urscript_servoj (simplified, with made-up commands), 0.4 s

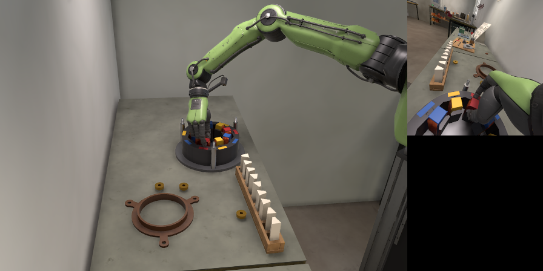R joints -54 107 65 60 81, 387 -517 88, -14 19 -97, 74 67 3, 17, tips 15 25 124, 15 70 126, 6 43 71, -10 41 63. Torso joints 718. Base. Camera 966 380 725, -46 -73 -50, -85 53 2
servoj([-0.9469, 1.8692, 1.1355, 1.0543, 1.4061])
rq_move(211)
set_thumb([0.015, 0.025, 0.124])
set_index([0.015, 0.070, 0.126])
set_middle([0.006, 0.043, 0.071])
set_ring([-0.010, 0.041, 0.063])
set_torso([0.718])
set_base([0.000, 0.000, 0.0000])

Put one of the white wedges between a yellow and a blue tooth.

servoj([-0.9479, 1.8691, 1.1355, 1.0535, 1.4054])
set_thumb([0.015, 0.024, 0.124])
set_index([0.015, 0.069, 0.126])
set_middle([0.007, 0.043, 0.074])
set_ring([-0.010, 0.040, 0.066])
set_torso([0.720])
set_base([0.000, 0.000, -0.0002])
